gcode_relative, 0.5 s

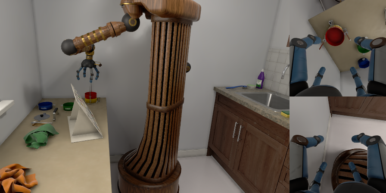R 39 -340 651, -37 -42 -83, -20 91 -37, 126, tips 0 -73 179, 73 0 179, 0 73 179, -73 0 179. L 612 179 1033, 12 5 -99, -93 37 -9, 145, tips 0 83 178, 82 0 178, 0 -82 178, -82 0 179. Base. Camera -817 1411 1447, 52 -80 -30, -83 -55 5

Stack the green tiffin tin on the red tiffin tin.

T1 G91 G1 X0.0 Y0.0 Z0.0 A0.0 B0.0 C0.0 S126.1
T2 G91 G1 X23.9 Y63.2 Z-21.7 A1.1 B-2.3 C-19.8 S145.8
